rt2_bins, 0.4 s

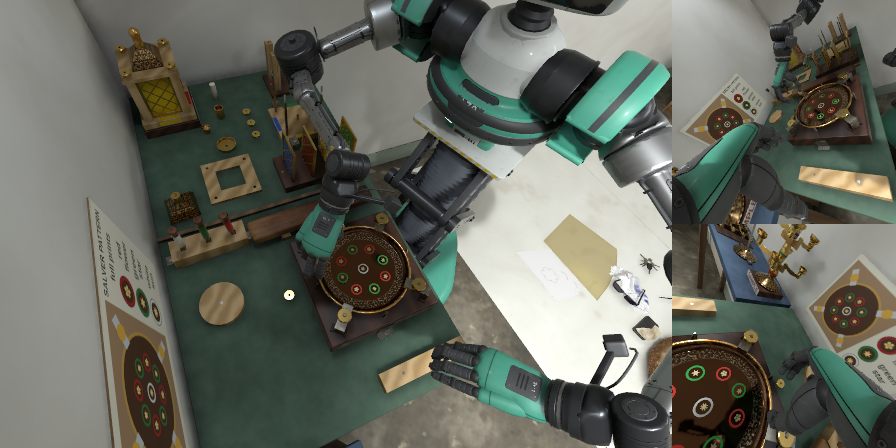R 526 -8 134, -2 -1 -100, 95 31 -2, 52, tips 14 13 124, 24 80 125, 6 80 125, -10 40 66, -21 39 59. L 514 321 208, 5 -17 -98, -24 95 -18, 92, tips 15 7 124, 21 -100 126, 4 -101 125, -12 -101 122, -27 -100 105. Base. Camera 755 188 805, -40 -31 -86, -71 70 8

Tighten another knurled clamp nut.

0 153 193 124 128 128 179 116 128 128 128 128 128 128 128 128 128 128 128 128 128 128 128 128 128 128 128 128 128 11 128 128 128 128 128 128 128 128 128 128 128 128 128 128 128 128 128 128
